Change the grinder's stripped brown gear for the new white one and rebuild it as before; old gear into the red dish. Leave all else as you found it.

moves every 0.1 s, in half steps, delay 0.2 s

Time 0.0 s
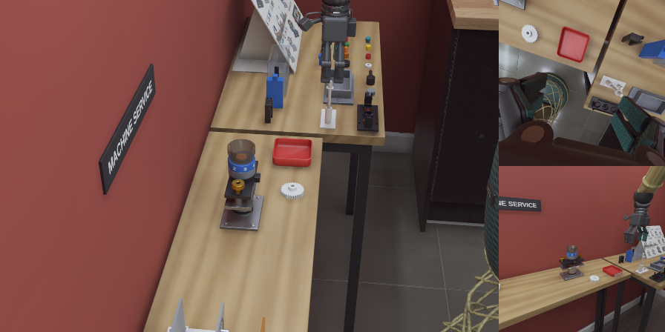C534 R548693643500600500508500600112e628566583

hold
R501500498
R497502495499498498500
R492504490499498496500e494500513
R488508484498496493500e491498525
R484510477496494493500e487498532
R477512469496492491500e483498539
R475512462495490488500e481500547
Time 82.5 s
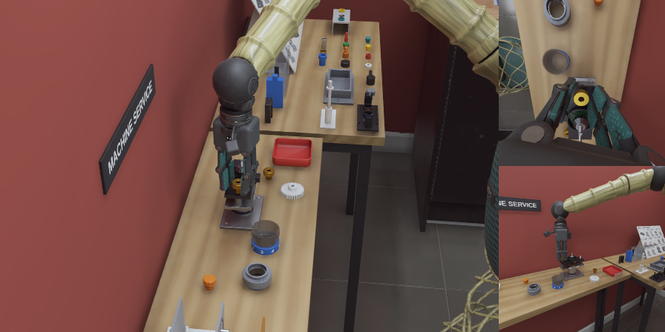C534 R492713560499600500418500557034e564612646

R500498500501614502500
R499500502502616501500e528452443
R500498500499618502500
R500500500499620502500e530454436
R502498501499620502500
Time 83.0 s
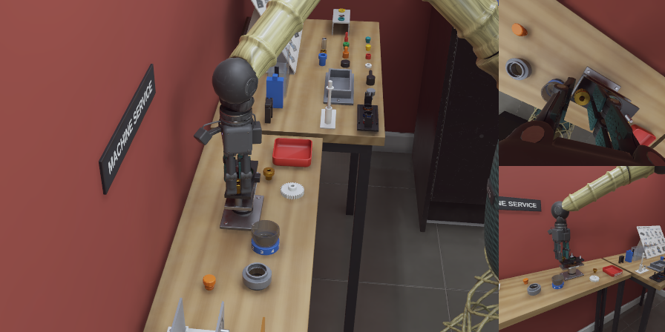C534 R492713560500600500511500599034e571599631

R500500500499620502500e531460424
R500498500502620501500
R499498502502620501500e532468413
R500498500501618502500
R502500501499584502500
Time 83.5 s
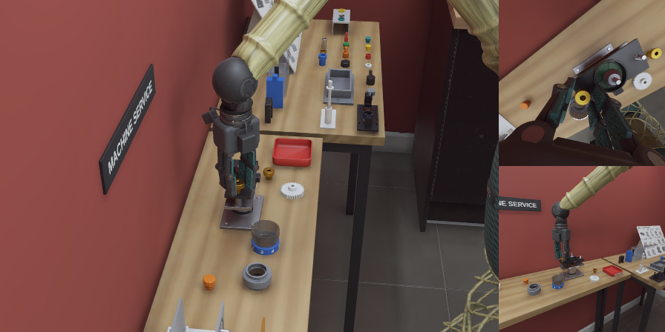C534 R492713560500600500595500533034e580589610

R500500500499534502486
R499500502500470500500e490506528
R499500502501416498500
R498500499501386498500e467528589
R498500499501378498500
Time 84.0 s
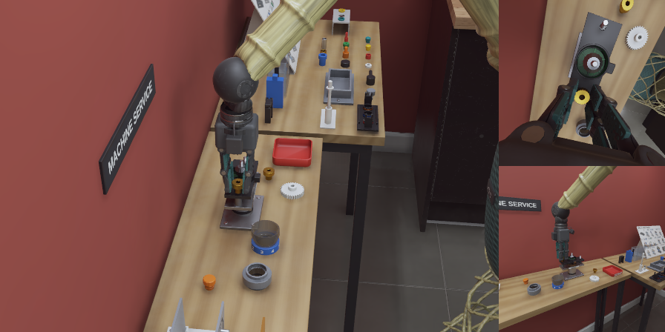C534 R493713560500600500600500503024e581588607

R498500499499378498495e462540591
R499500498499378498500
R497500497499376498500e462552585
R497500497499376498500
R497500497497380497500e466556572
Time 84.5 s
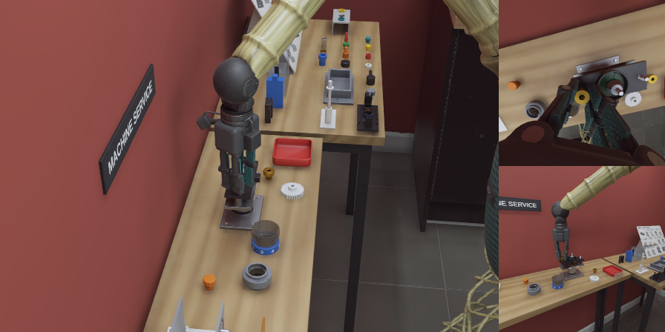C534 R493712560499600501543499591023e572598629

R497500495499382498500
R497500495498382499500e471556559
R497500495498382499500
R497500495497384497500e474556549
R498500493499386498500
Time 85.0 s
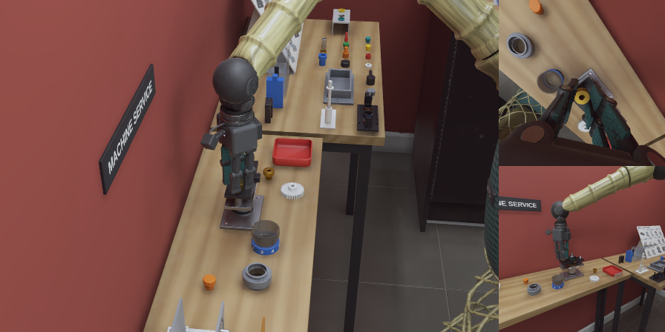C534 R493712560500600501439499579023e565611645

R498500493498388499500e477552537
R498500493496388499500
R498500493497388497500e479550532
R498500491499388498500
R498500491498388499500e481548524
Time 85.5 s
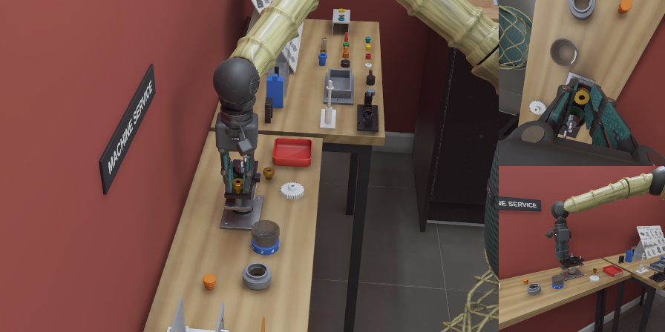C534 R493712560500600501401500488023e560623654

R498500491496390499500e483550524
R498500491497390497500e484546521
R498500491499390498500e485542517
R498500491498390499500e486540515
R498500491496412499500e489532511
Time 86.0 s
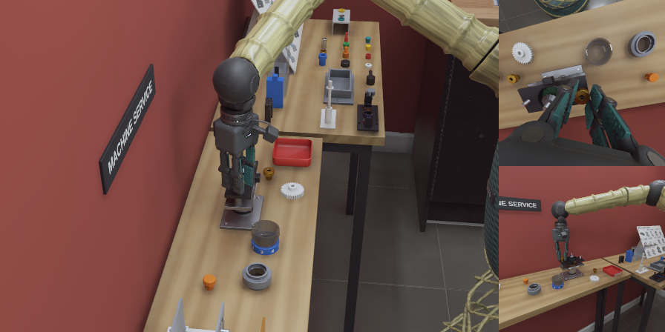C534 R493712561500600501457501410023e556634659

R498500491496454499500e493520504
R498500491498504499510e498504499
R498500491498558501509e504486493
R499500496499592504500e510472492
R500498500499604504500
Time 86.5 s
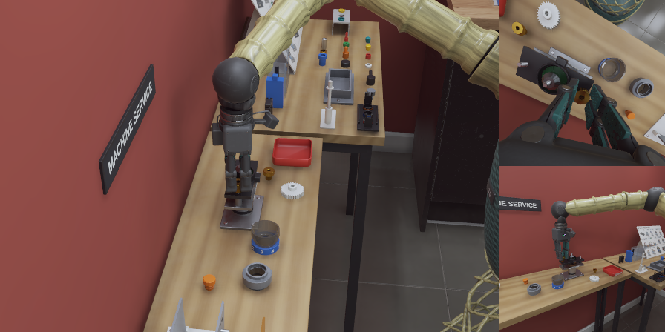C534 R493712560500600501495501400034e555636660

R499498498498608501500e512464485
R501498498498610501500
R502500501499610502500e514462481
R501500498501608502500
R500500500500608500500e515460477
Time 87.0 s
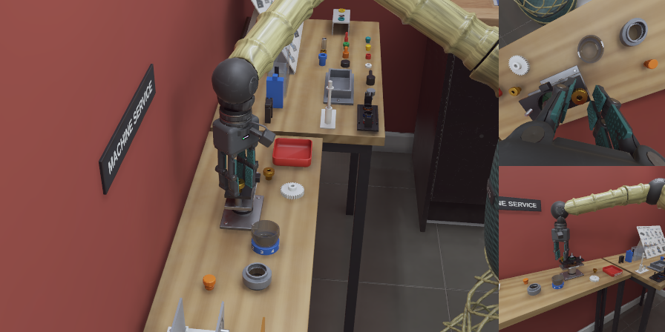C534 R492712560499600500414499449033e559626655

R499498502499610502500e517460476
R499498502499610502500
R500498500499610502500e520454466
R500498500499612502500
R502500501500614500500e522454458
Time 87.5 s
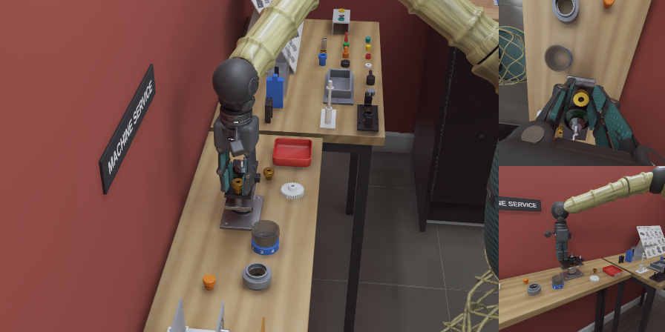C534 R492712560500600500412500547033e563614648

R502498501500614500500
R500500500501614502500e524454451
R500498500501616502500
R500500500499618502500e530452438
R500498500499620502500
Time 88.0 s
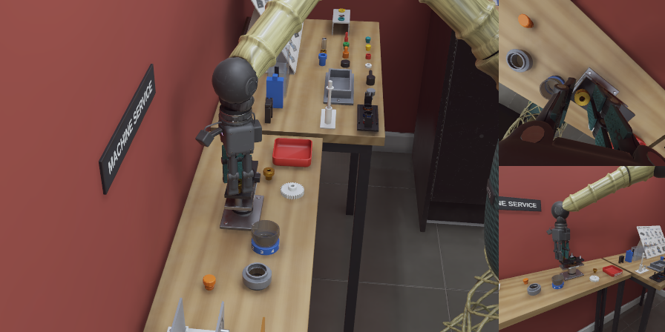C534 R492713560499600500498500600033e570601635

R500498500500620500500e531456426
R500498500500620500500e531460424
R499500502501620502500e532464420
R501500502501620502500
R502498501499608502500
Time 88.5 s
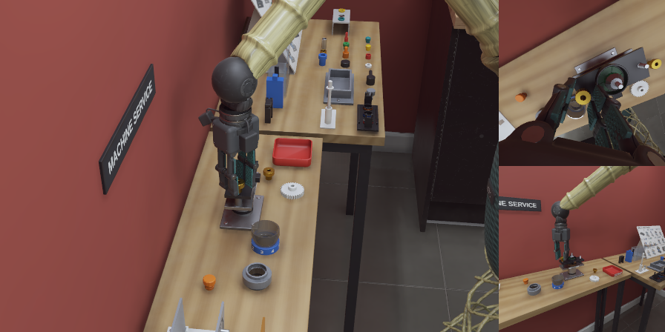C534 R492713560500600500589500545033e578590614

R500498500500566500500e518488451
hold
R499502502500502500500
hold
hold
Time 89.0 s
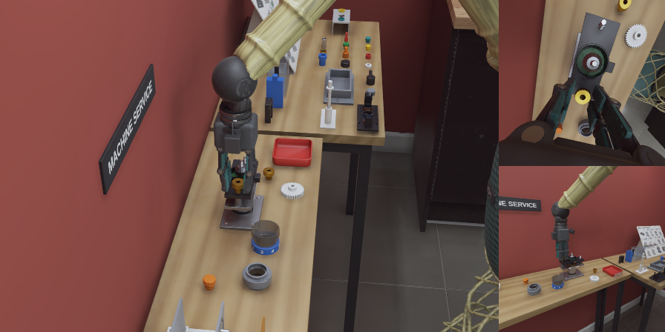C534 R492712560500600500599500484033e582587603

hold
R500500500500450500483
R501500498501400498500e471522577
R500500500501380498500
R498500499499380498500e465538590
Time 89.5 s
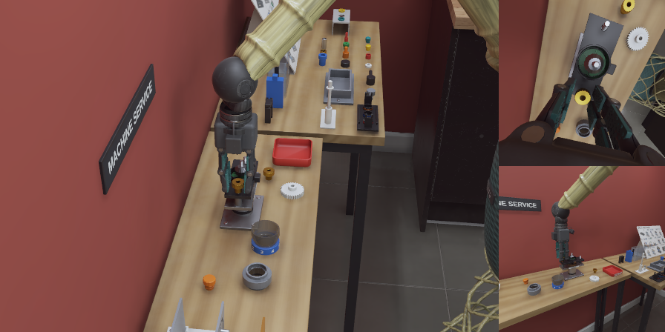C534 R493712559500600500600500509024e580589610

R496502499499380498500
R496502499499378498500e463548583
R497502497498378499500
R497502497498380499500e466554572
R497502497499382498490
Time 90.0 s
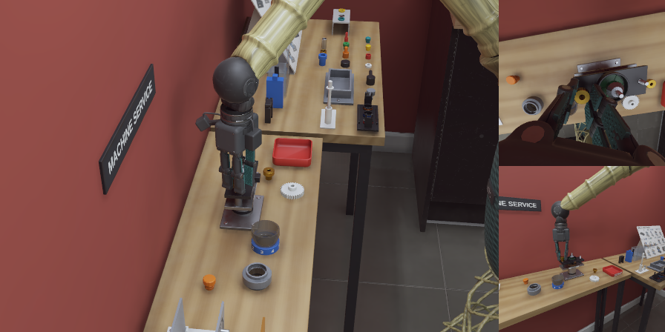C534 R493712560500600501535500594023e571599632

R497502495499384498500e470556558
R497502495499384498500
R497502495499384498500e472554548
R498502493499388498500
R498502493497390497500e477552537
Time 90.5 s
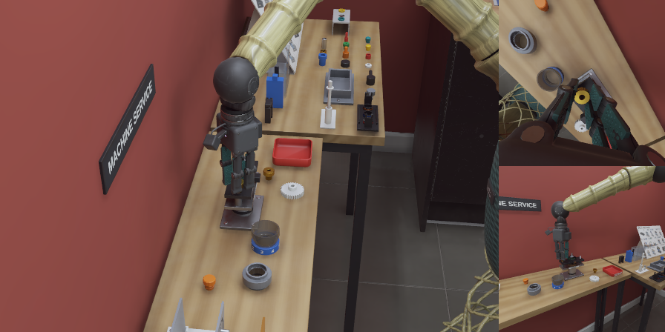C534 R493712560500600501433499575023e564613646

R498502491497390497500
R498500491497390497500e479552532
R498500491499390498500e478552527
R498500491499390498500e479548523
R499500489497390497500e482544520
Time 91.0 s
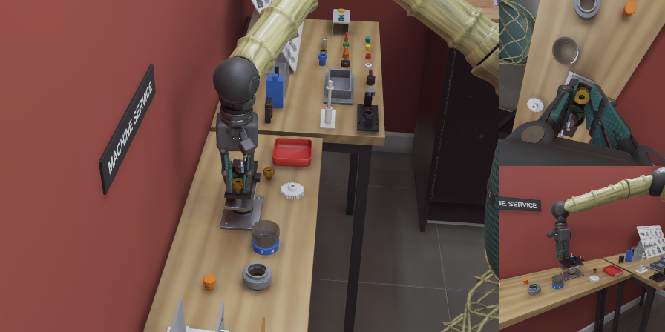C534 R493712561499600501402500482023e559625655

R499500489499390498500e483542516
R499498489499390498500e486540515
R499496489499390498500e486538513
R499496489499392498500e487536511
R499494489499394498500e487536509
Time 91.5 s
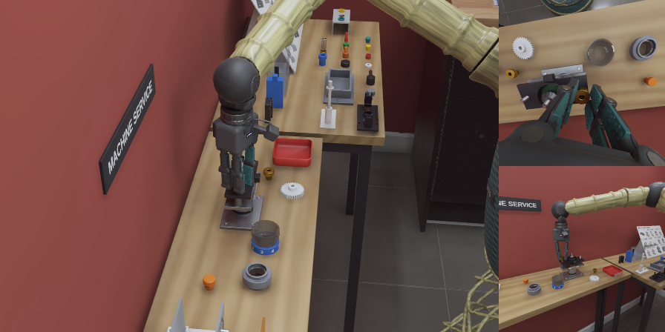C534 R493712561500600501464501407023e556636660

R500494492499396498500e490532508
R500492492498416499500e493524509
R500492492498456499500e497510503
R498492491498486499500
R500498492
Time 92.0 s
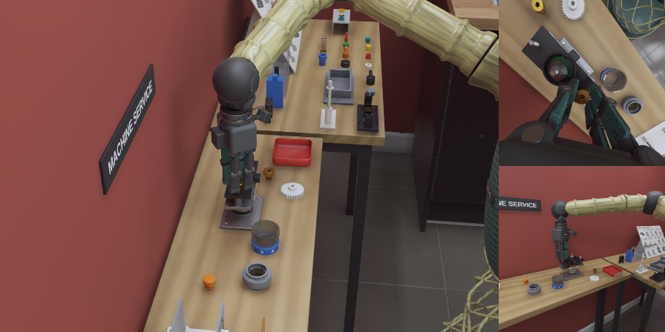C534 R493712561500600501547501412023e553642662

hold
R500490494
R500472494
R501460490498506501500
R500464485498518501500
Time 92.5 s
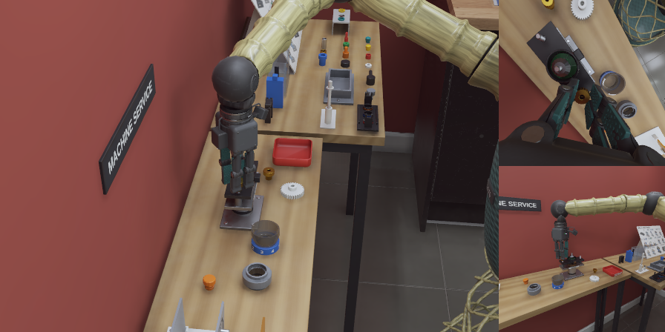C534 R492710561500600501549501413023e554641662

R497480481500538500500e499484481
R491498471500564500500e493484467
R490512460499584502500e491478456
R492522454499596502500e490476452
R492530454499600502500e490478447
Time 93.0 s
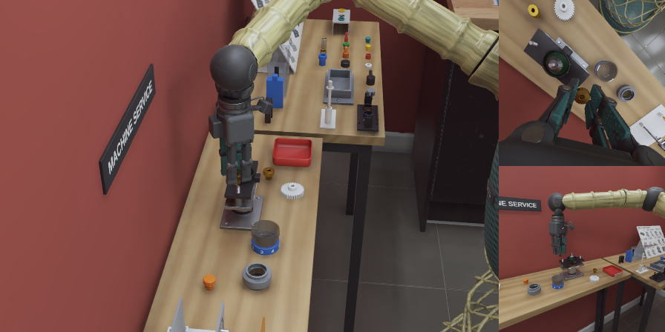C534 R491705555500600500515500401023e553636655

R490538454499602502500e490482445
R490542454499602502500e489486443
R490546454499602502500e489488443
R489554456499600502500e488490439
R489566456499598502500e486496436
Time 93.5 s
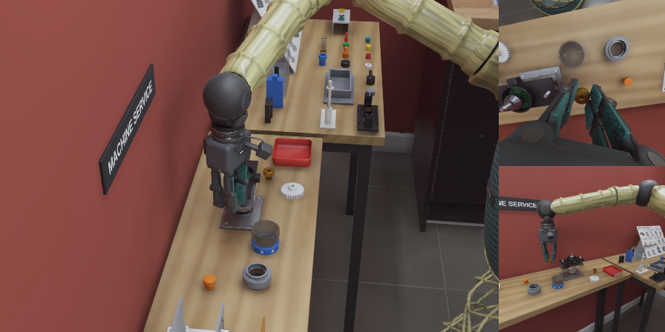C534 R488715542500600500429500430023e550631640

R490570460499590502500e485502440
R493568471499566502500e486510453
R497560482499542502500e488514470
R500546492499520502500e490516485
R501530498
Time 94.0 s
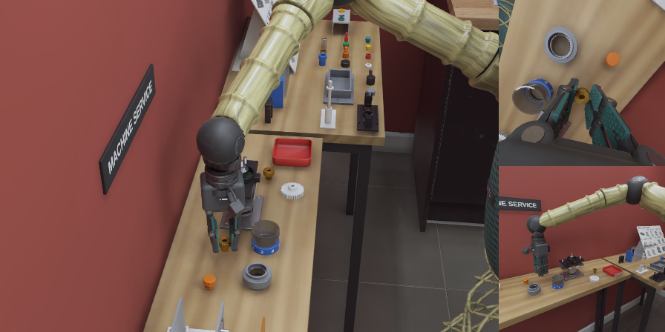C534 R485733532500600500400500498023e546633626

hold
R500504500500500500500
hold
hold
R500500500
hold
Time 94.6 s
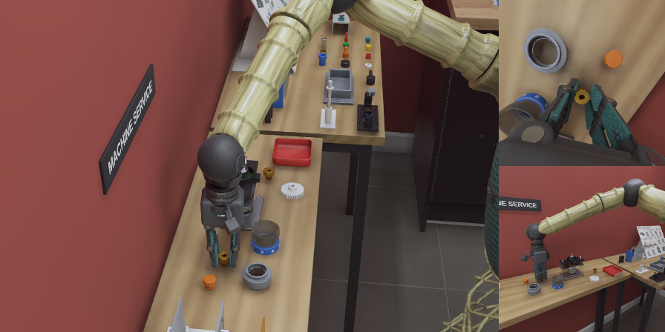C534 R485738532499600500400499504023e545634625

hold
hold
R500500500500500500514
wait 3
R501498498
R501480498
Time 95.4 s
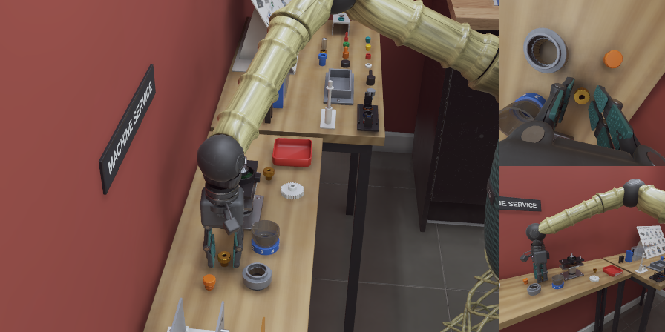C534 R485738532499600500400500504037e545634625

R502456501500502500531
R504426516500518500500e522460517
R507406533500538500500e536442528
R511402557500564500500e551428541
R514408577500588500500e561420548
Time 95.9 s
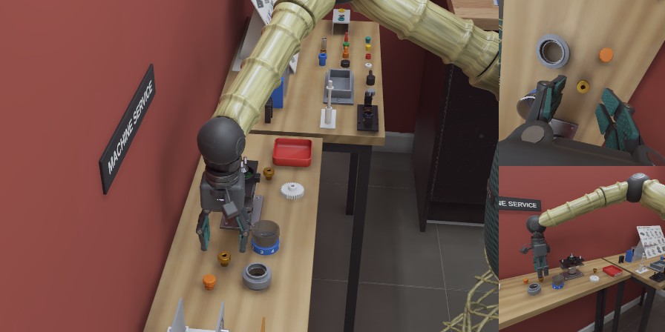C534 R486723535500600500402500518068e550626629

R517420590500602500500e570418548
R519430597500610500500e575420545
R521444597502612501500e574426539
R520454595502610501500e572434532
R515474583500594500500
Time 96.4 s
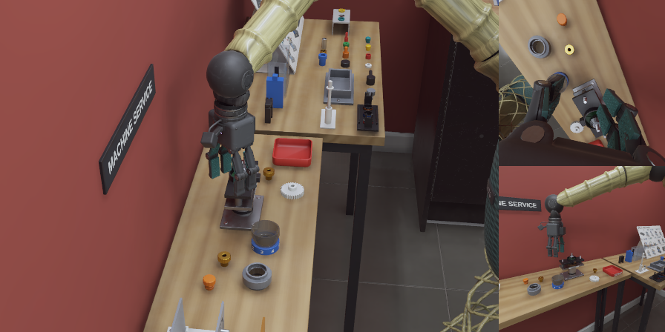C534 R491703558499600500455500590068e569604641

R511494567500574500500
R507520541502548499500
R505540520502524499500
R502560507502508501500e482516497
R499568504500502500500
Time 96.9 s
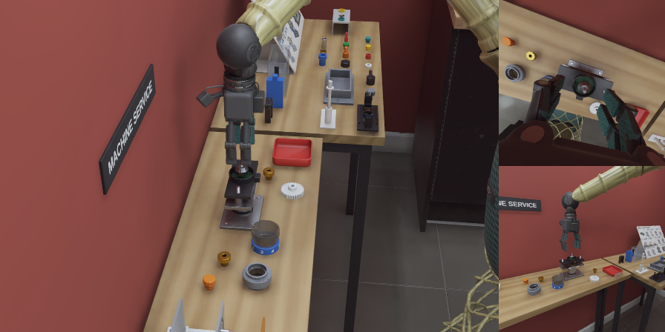C534 R494704573500600500513500599068e579596643

R499556502
R501538498
R502518499
R500504500500500500478
hold
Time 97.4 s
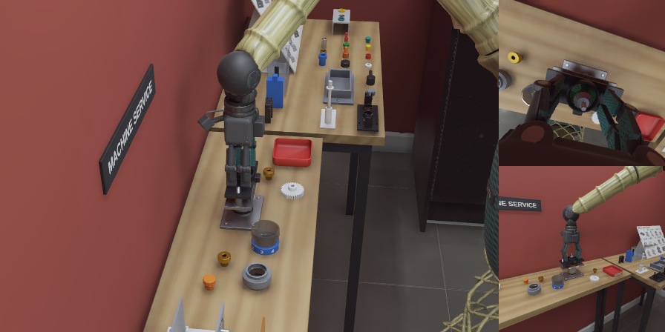C534 R495717573500600500514500599068e574600642

hold
R501500496
hold
hold
R501480496500500500490
R501458496
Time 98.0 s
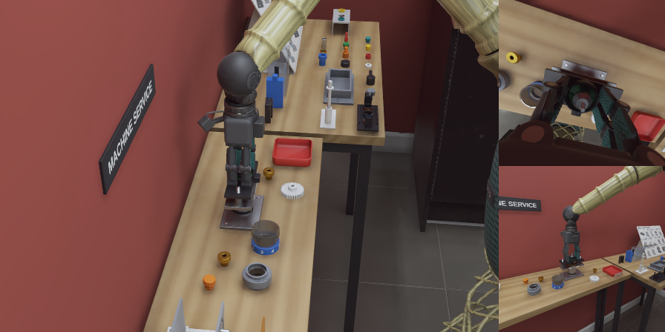C534 R494716574500600500514500599053e574600642

R501440496e520484510
R501438496e521484514
R499436498e522484510
R499438502e522484510
R496448528e524490527
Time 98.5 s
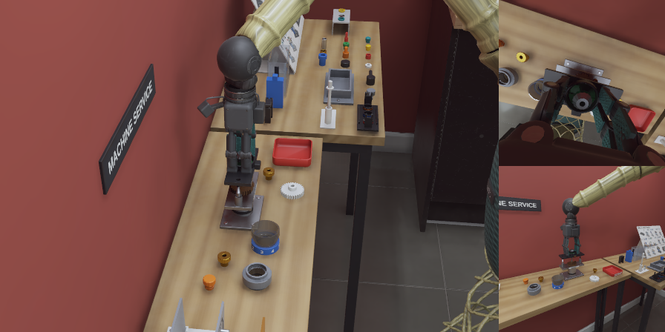C534 R494705574500600500514500599053e579596644

R493464562e523498544
R486492596e522510562
R485518614e516520571
R485542614e510528571
R485560608e503534563
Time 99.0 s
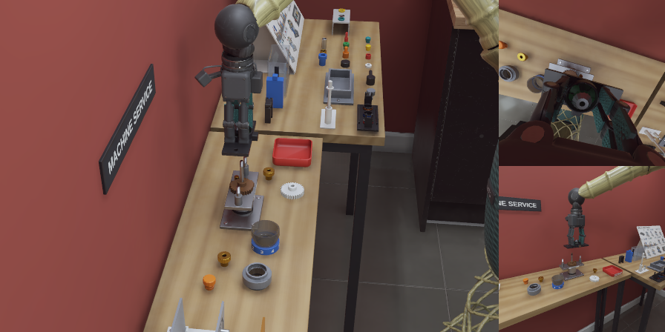C534 R493696589500600500514500599053e585597657

R488578598e496538553
R489590584e488540544
R490600566e478542533
R493602548e473542522
R496594528e472538511
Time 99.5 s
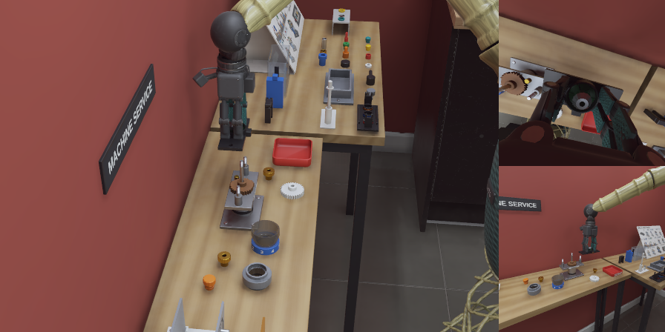C534 R489716616500600500514500599053e583608671

R499578512
R499556502
R500536500
R501516498
hold
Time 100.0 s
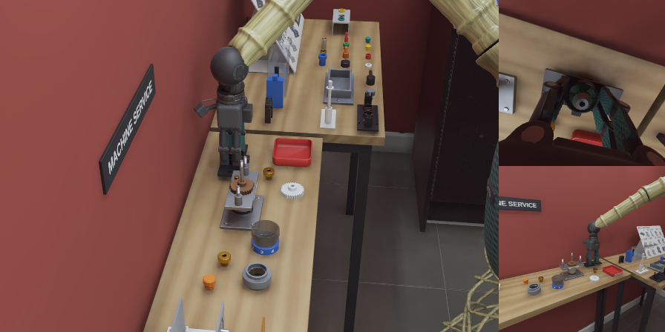C534 R489738622500600500514500599053e576615671

hold
R500500500500500500516
hold
hold
hold
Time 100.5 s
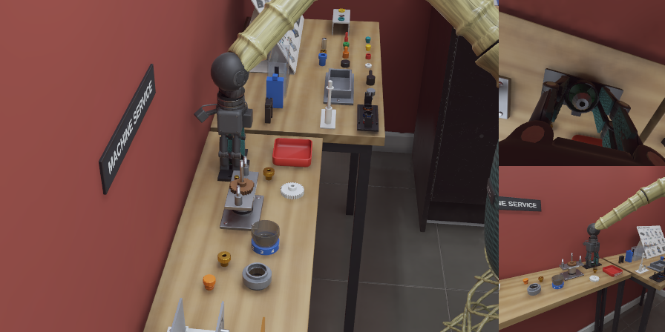C534 R489739622500600500514500599068e576615671

R501486498
R502464499
R502442494e523482506
R502428484e526476503
R506420464500500500465e522468487
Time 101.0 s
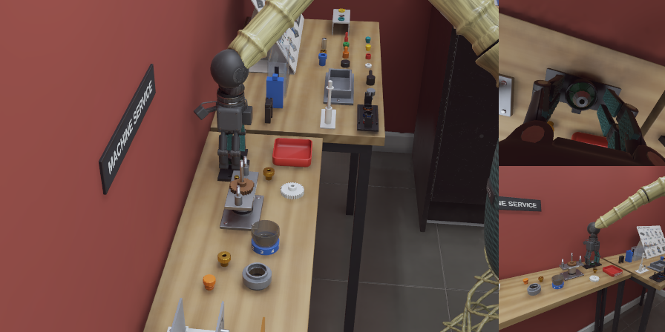C534 R489734622500600500515500599069e579613672

R509416438e517458469
R511418416e510458455
R511422406e504460447
R512430402e503464445
R514434398e499466442
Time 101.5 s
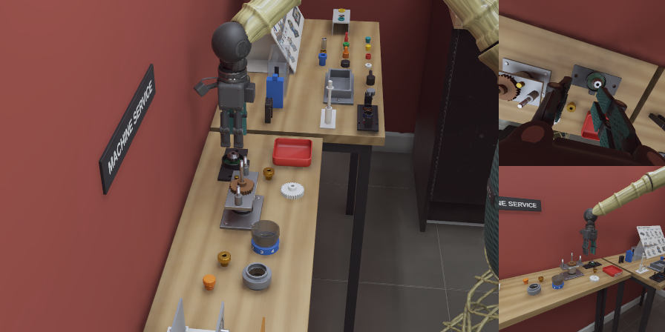C534 R490713607499600500514500599034e583603663

R514444396e496470439
R514454398e494474438
R511478414e491486448
R510506442e487498463
R504540470e481510480
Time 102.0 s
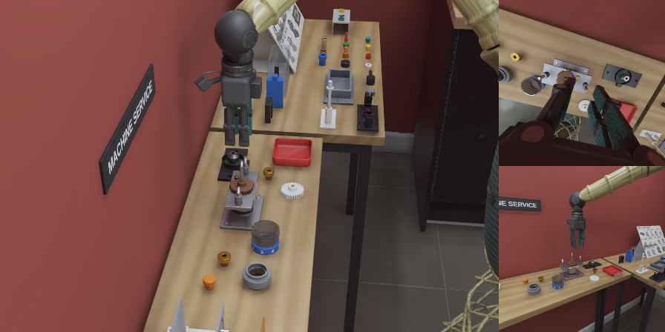C534 R494697579500600500514500599034e581595647

R501572490e472520490
R501586498e469526493
R500580500e471524494
R500562500e476520496
R502544501e485514496
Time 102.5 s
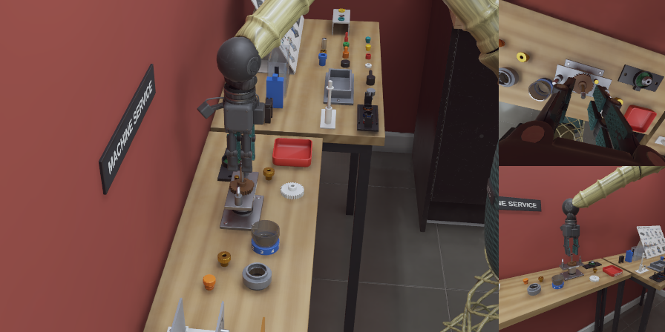C534 R494713573500600500514500599034e574600643

R500526500e492508498
Re496504499
R500500500500500500466
hold
hold
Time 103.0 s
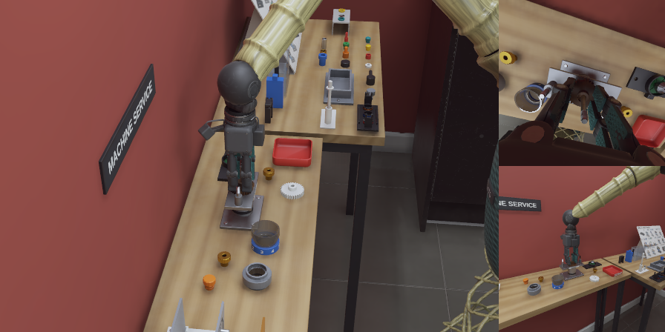C534 R494721573500600500514500599034e572602642

hold
hold
hold
hold
hold
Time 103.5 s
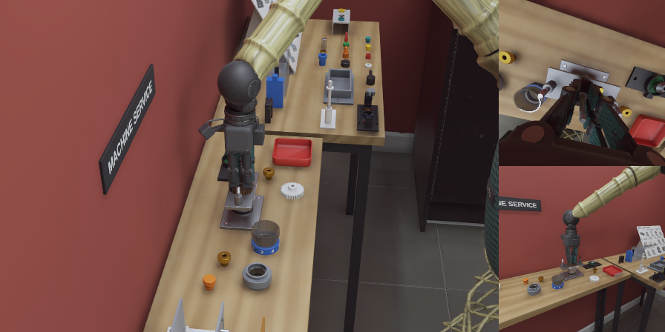C534 R494721574500600500514500599016e572602642

R501478496
R501456496
R501442496
R499440496e520484510
R499438496e520484512
R499438496e521484508
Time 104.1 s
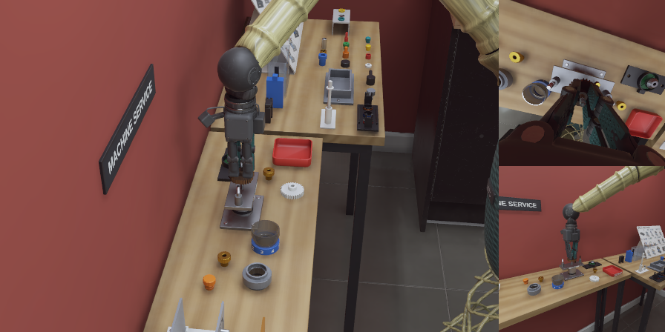C534 R494711574500600500514500599016e576598643

R501438498e523484508
R503444503e523484513
R517466530e529486529
R532490557e536490549
R546518581e544498568
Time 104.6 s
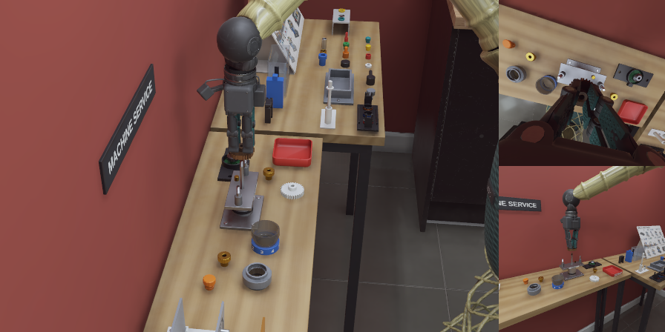C534 R496697576500600500514500599016e582594647

R553536595e547502577
R555550600e546508581
R555554600e545512579
R556558598e544516574
R555560596e542518572
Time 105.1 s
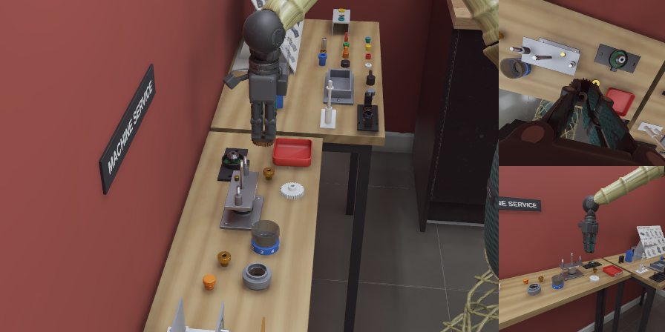C534 R510707601499600499514501599015e595595667

R552562591e540520567
R547562586e537522560
R540554573e530522550
R532544557e524518540
R523532537
